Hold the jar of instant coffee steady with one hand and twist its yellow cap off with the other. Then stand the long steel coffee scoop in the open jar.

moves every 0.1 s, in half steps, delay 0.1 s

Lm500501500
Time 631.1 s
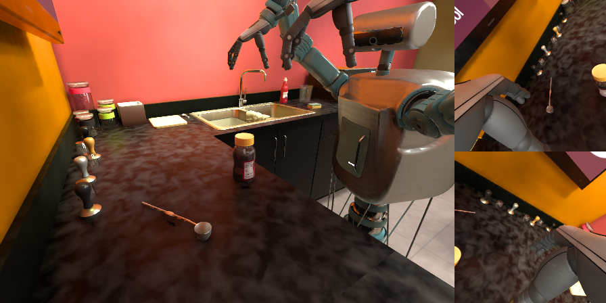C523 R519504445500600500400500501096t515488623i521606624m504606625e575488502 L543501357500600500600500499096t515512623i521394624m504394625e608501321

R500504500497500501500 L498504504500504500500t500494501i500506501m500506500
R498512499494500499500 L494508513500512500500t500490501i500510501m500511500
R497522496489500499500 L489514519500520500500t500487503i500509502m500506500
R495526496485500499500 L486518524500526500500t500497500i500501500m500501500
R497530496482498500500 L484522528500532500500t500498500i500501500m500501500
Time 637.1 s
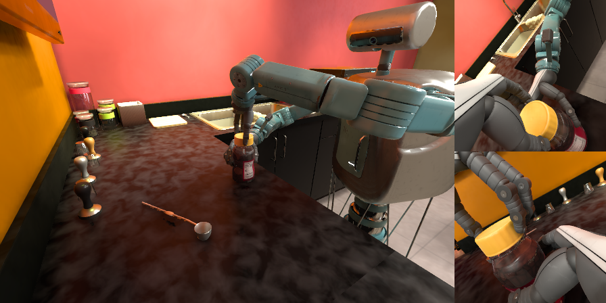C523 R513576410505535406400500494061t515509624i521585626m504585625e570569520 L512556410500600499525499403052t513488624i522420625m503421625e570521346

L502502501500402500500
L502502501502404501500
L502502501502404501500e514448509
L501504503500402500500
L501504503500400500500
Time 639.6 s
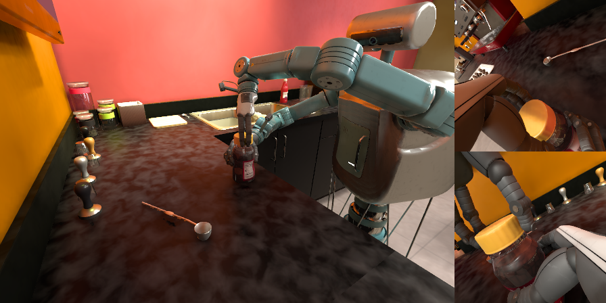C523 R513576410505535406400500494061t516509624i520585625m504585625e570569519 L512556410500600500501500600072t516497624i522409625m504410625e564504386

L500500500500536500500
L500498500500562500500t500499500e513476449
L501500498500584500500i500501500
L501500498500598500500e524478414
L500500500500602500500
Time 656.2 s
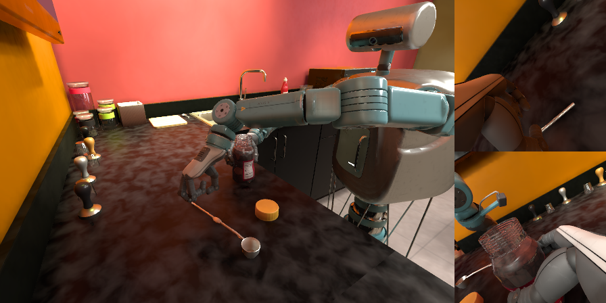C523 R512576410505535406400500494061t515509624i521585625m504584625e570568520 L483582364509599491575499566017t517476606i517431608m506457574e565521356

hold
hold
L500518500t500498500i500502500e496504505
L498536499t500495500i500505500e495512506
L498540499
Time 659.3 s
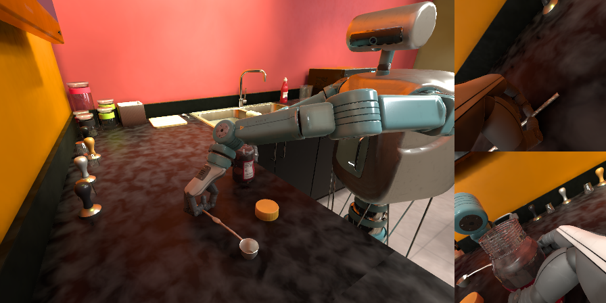C523 R512576410505535406400500494061t514509624i521585625m503584625e570568520 L483594364508599491575500566000t518463606i519447608m507456567e563527357

L499478502511500510500
L495468506515500514500m500499499
L490458511521500517500
Rt505541490 L485452517522500519500e517478475
L479448525525500523500e515482478
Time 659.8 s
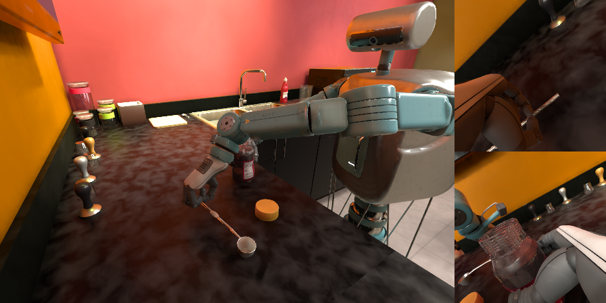C523 R512576410505535406400500494061t514509624i521585625m503584625e570568520 L481587366498600503575500566000t518463606i519447608m506455566e567524350

L476446531528500525500e511486481
L471446533529500523500
L469448536528502525500
L469452536528502525500
L473454534528502525500
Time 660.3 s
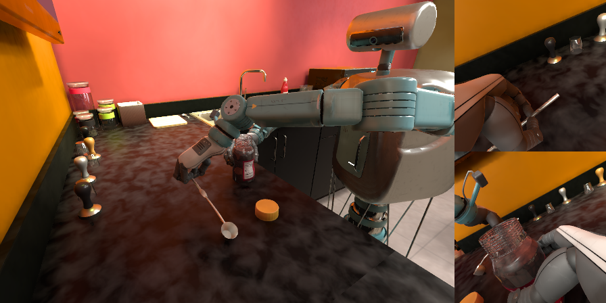C523 R512576410505535406400500494061t515509624i521585625m503584625e570568520 L474572375476593527576500565000t518463606i519447608m506455566e570520346

L475456533528500525500
L480460528528502525500
L485462522529502523500
L492466512529502523500
L500468504528502525500e519510469
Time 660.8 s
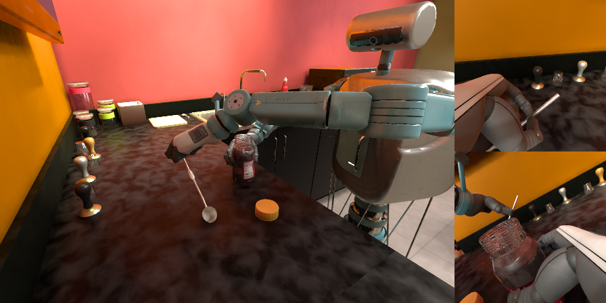C523 R512576410505535406400500494061t515509624i521585625m503584625e570568520 L467560384458575550577500564000t518463606i519447608m506455566e571522343

L511472492528504525500
L521474479531504524500
L529480467531504524500
L534484461529504523500
L536486457529506523500
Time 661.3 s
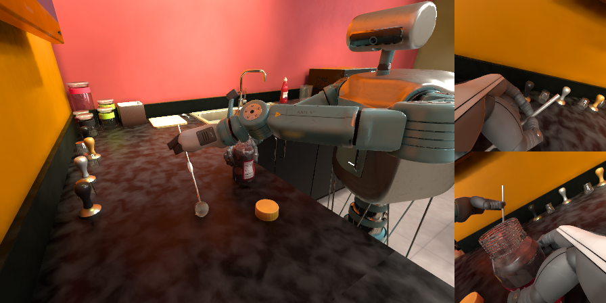C523 R512576410505535406400500494061t515509624i521585625m503584625e570568520 L471551381445545570579500562000t518463606i519447608m506455566e583530328

L537488456529506523500
L534490457528506520500
L530492461525506517500
L522494468520504514500
L516498476513504511500
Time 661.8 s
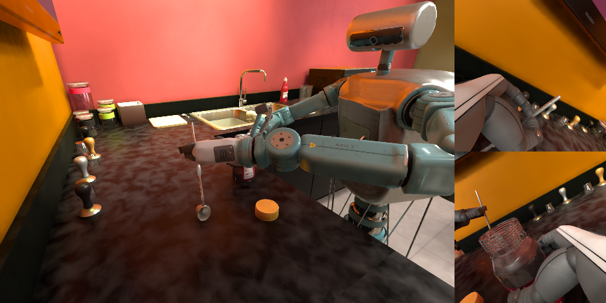C523 R512576410505535406400500494061t515509624i521585625m503584625e570568520 L480547370443516581582499558000t518463606i519447608m506455566e595542320

L510500485510504507500
L506500492
L504494497504500502500
L504484502502502501500
Rt503542490 L504470506500504500500
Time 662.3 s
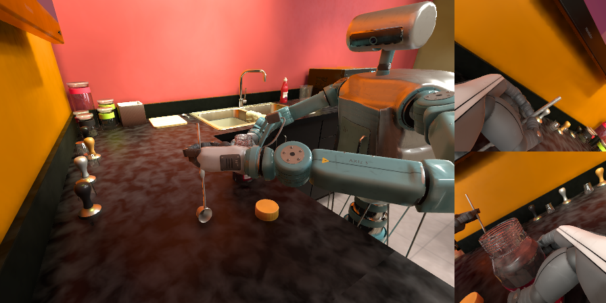C523 R512576410505535406400500494061t515509624i521585625m503584625e570568520 L482546367444508582583500556000t518463606i519447608m506455566e597545319

L507456512499504502500
L513446519500504500500
L517440526500504500500
L521434535500504500500e504452497
L528436544498504499500
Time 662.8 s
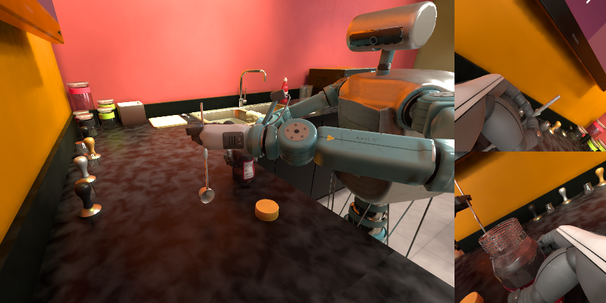C523 R512576410505535406400500494061t515509624i521585625m503584625e570568520 L485534371447507585585500553000t518463606i519447608m506455566e598536318

L536434555498504499500
L540436564500504500500
L542434569500506500500
L545434573500506500500
L545438573500506500500e489472508
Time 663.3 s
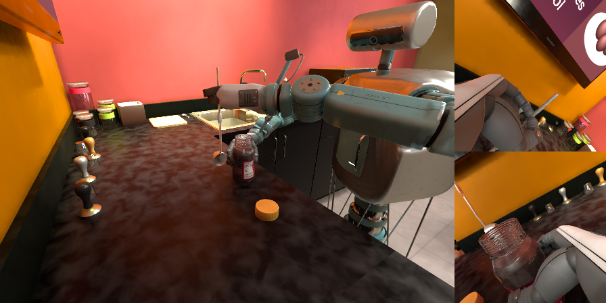C523 R512576410505535406400500494061t515509624i521585625m503584625e570568520 L496514388451508587587500549000t518463606i519447608m506455566e598526318

L543450572e486476511
L540464566500504500500e482478514
L536476559500506500500
L530488548
L525496541500504500500
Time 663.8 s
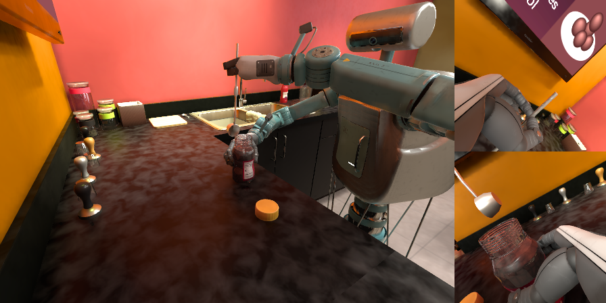C523 R512576410505535406400500494061t515509624i521585625m503584625e570568520 L506504405454508588589500546000t518463606i519447608m506455566e594521321

L518500531
L514500522
L509500513500502500500
L505500509
L502500505
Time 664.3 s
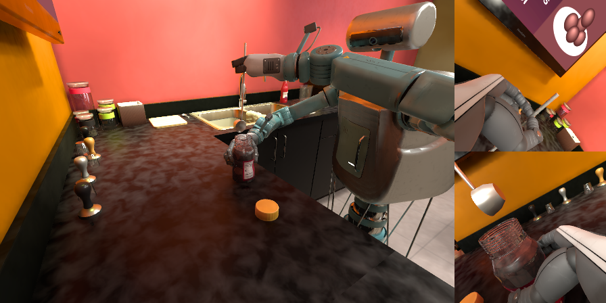C523 R512576410505535406400500494061t515509624i521585625m503584625e570568520 L511504412456508589590500544000t518463606i519447608m506455566e592520323

L501500503
hold
hold
hold
hold
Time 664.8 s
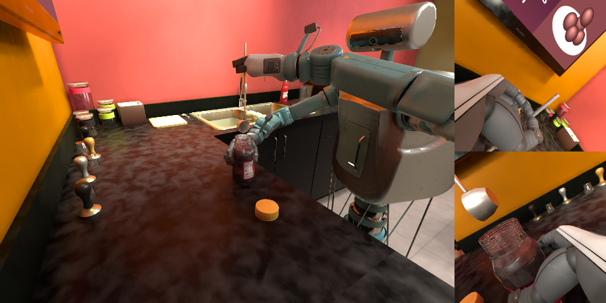C523 R512576410505535406400500494061t515509624i521585625m503584625e570568520 L511504413456508590590500544000t518463606i519447608m506455566e591520323

hold
hold
hold
L504502502
L505504504
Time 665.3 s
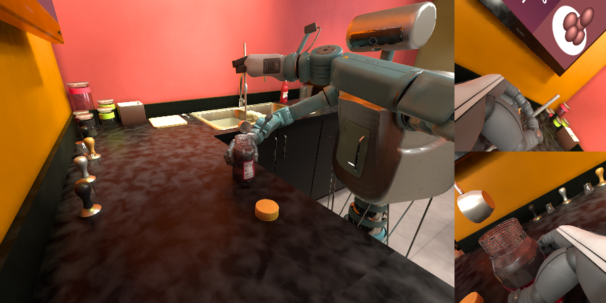C523 R512576410505535406400500494061t515509624i521585625m503584625e570568520 L511504413456508590590500544000t518463606i519447608m506455566e591520323

L505506504
L504508506
L505508504
L505510504
L505512504
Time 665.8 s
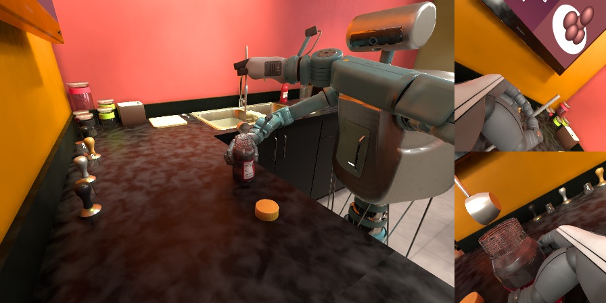C523 R512576410505535406400500494061t515509624i521585625m503584625e570568520 L512505414456508590590500544000t518463606i519447608m506455566e591521323

L504514506
L503518504
L501522503
L500528500
L500532500e496534498
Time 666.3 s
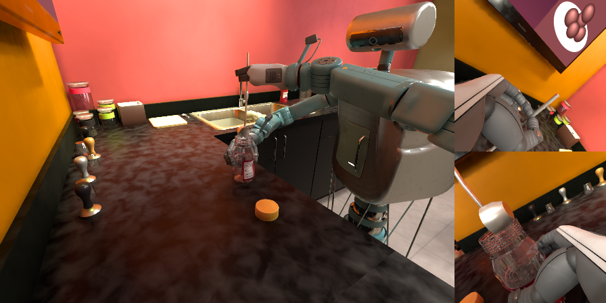C523 R512576410505535406400500494061t515509624i521585625m503584625e570568520 L513510415456508590590500544000t518463606i519447608m506455566e591524323

L500540500e497544496
L498548499e499546497
L500548500e502544496
L500548500e499546502
L499550502e502544501
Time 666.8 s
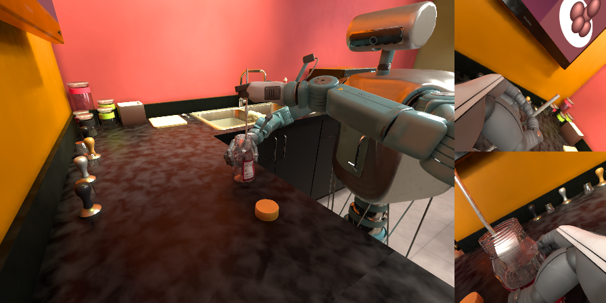C523 R512576410505535406400500494061t515509624i521585625m503584625e570568520 L513521415456508590590500544000t518463606i519447608m506455566e590534322

L497550505498500499500e501542503
Rt504545488i500470494m501481496 L495544511495500497500e493534510
L492538516491500496500e489524510
L490530520487500494500e482506514
L490524520487500494500e480496515
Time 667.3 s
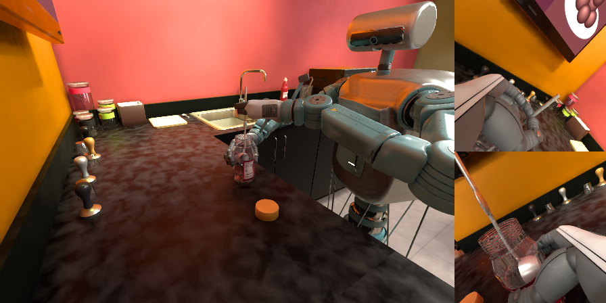C523 R512576410505535406400500494060t515509624i521584625m504584625e570568520 L512533417457512589590500544000t518463606i519447608m506455566e589544324

L492516516489500495500
L494510513491500496500
L497504507
hold
hold
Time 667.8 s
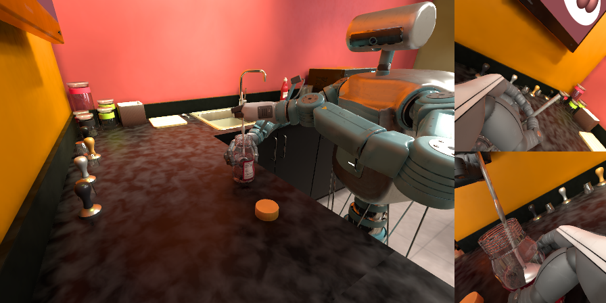C523 R512576410505535406400500494060t514509624i521584625m504584625e570568520 L510537421457522588590500544000t518463606i519447608m506455566e585543327

hold
hold
hold
hold
hold
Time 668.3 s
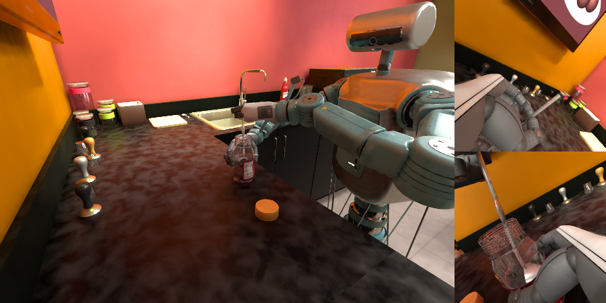C523 R512576410505535406400500494060t514509624i521584625m504584625e570568520 L510537421457522588590500544000t518463606i519447608m506455566e585543327

hold
hold
hold
Rt504544489m500482497 Lt501498499i500502499
Rt503532494i499479497m500487498 Lt500499500i500501500
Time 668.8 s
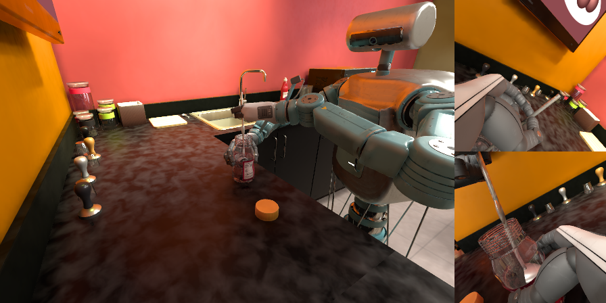C523 R512576410505535406400500494060t514509624i521584625m504584625e570568520 L510537421457522588590500544000t518463606i519447608m506455566e585543327

Rt501511500i500494500m500498500 Lt500501500i500499500
Rt501498500i500503500m500504500 Lt500502500i500498500
Rt501497500i500504500m500505500 Lt500502500
Ri500504500 Lt500503500i500497500
Rt501498500 Lt500507501i499491500m500501503
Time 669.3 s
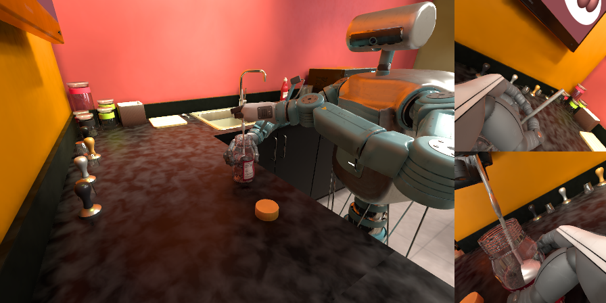C523 R512576410505535406400500494066t515506624i521587625m504587625e570568520 L510538421457522588590500544000t518465606i519445608m507455566e585543327

Rt500499500i500501500 Lt500505501m500501505
Ri500499500m500499500 Lt500502500m500500506
Rt500501500i500499500 Lm500500505
R500500504t500497500i500503500m500503500 L502500496t499502500i499497500
R498494517t500491500i500509500m500510500 L508500484t499508500i499491499m500501502
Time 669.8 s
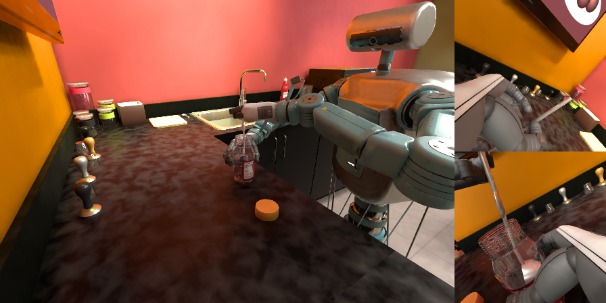C523 R512576410505534406400500494069t515504624i521589625m504589625e570568520 L510538421457522588590500544009t518470606i518436608m507456572e585543327

R498488532t500486500i500513500m500515500 L516498468t498512501i498487500
R499482548t500488499i500509500m500512500 L525494452
R497476561i500506499 L530488441t498506500
R496474569 L533482436
R496474569 L531480435t500501499
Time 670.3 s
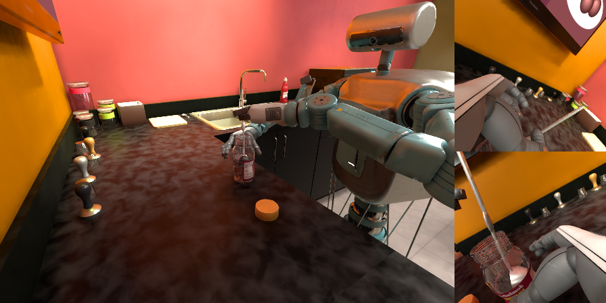C523 R512572420505534406400500495096t515490624i521603625m504604626e571564529 L515536411457522588590500544027t516482607i516423608m507457574e595541320

R496480558 L526482446
R497484543 L519488460
R499492521 L510494478
R499498506
hold
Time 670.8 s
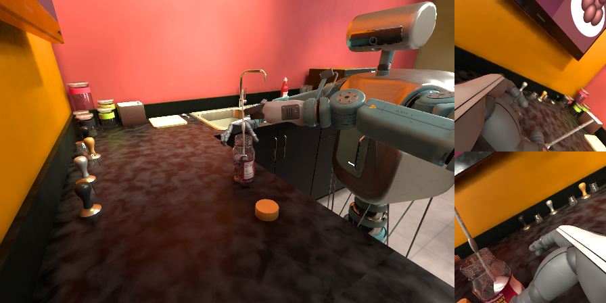C523 R511567434505534406400500495096t515489623i521602625m504604625e573557540 L521533399457521588590500544028t516483606i516423608m507457574e609537313

hold
hold
hold
hold
hold
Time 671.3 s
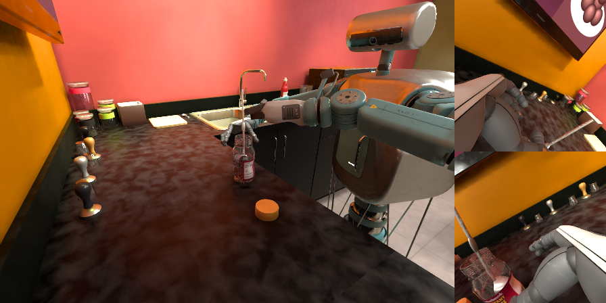C523 R511567434505534406400500494096t515489623i521602625m504604625e573557540 L521532399457522588590500544028t516483606i516423608m507457574e609537313

hold
hold
hold
hold
hold
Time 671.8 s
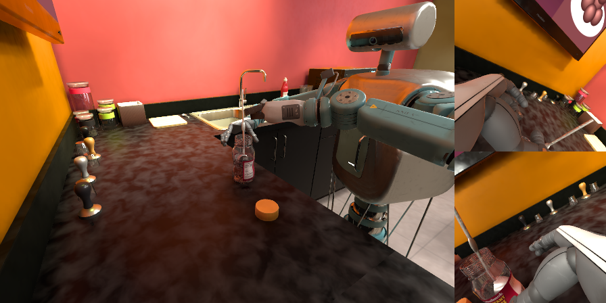C523 R511567434505534406400500494096t515489623i521602625m504604625e573557540 L521533399457522588590500544028t516483606i516423608m507457574e609537313

hold
hold
hold
hold
hold
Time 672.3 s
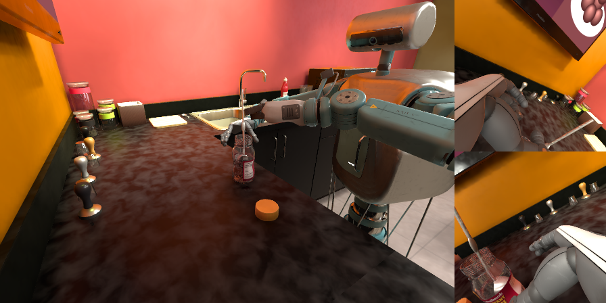C523 R511567434505534406400500494096t515489623i521602625m504604625e573557540 L521533399457522588590500544028t516483606i516423608m507457574e609537313

done
